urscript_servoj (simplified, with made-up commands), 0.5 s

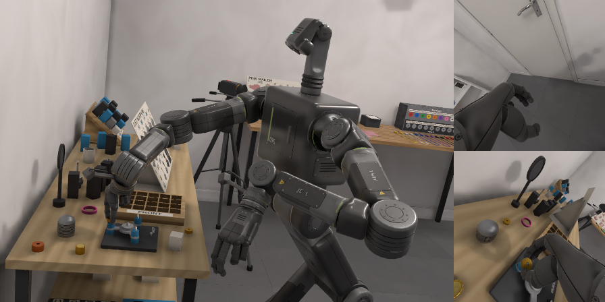R joints 74 3 -90 53 54 -110 143, 540 -101 67, 1 0 -100, -5 -100 0, 18, tips 14 29 124, 23 63 125, 6 62 125, -10 43 56, -22 41 51. L joints 33 69 -46 137 32 -98 92, 358 322 133, 0 0 -100, -81 -59 0, 45, tips 15 -17 124, 24 -77 126, 7 -76 126, -10 -40 66, -22 -39 60. Torso joints 332. Base. Camera 832 1214 690, -42 -87 -27, -91 40 14
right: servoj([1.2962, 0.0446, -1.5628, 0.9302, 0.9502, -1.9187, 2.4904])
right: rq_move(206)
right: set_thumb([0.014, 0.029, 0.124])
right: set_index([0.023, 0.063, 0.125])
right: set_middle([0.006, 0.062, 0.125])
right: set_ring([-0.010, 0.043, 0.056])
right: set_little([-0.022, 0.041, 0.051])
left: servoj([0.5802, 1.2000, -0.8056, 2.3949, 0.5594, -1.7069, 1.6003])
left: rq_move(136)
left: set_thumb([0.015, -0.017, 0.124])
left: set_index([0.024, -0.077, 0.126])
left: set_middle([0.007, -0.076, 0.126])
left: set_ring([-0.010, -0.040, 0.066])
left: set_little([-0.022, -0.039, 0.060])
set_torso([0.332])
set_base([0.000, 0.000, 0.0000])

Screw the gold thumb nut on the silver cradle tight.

right: servoj([1.3434, 0.2005, -1.6797, 1.2691, 0.8726, -1.7497, 2.2254])
right: rq_move(183)
right: set_thumb([0.014, 0.024, 0.124])
right: set_index([0.024, 0.068, 0.126])
right: set_middle([0.006, 0.067, 0.126])
right: set_little([-0.021, 0.041, 0.051])
left: servoj([0.5819, 1.2006, -0.8042, 2.3961, 0.5618, -1.7088, 1.5999])
left: rq_move(135)
left: set_index([0.024, -0.076, 0.125])
left: set_middle([0.007, -0.076, 0.125])
left: set_ring([-0.010, -0.041, 0.066])
left: set_little([-0.021, -0.039, 0.060])
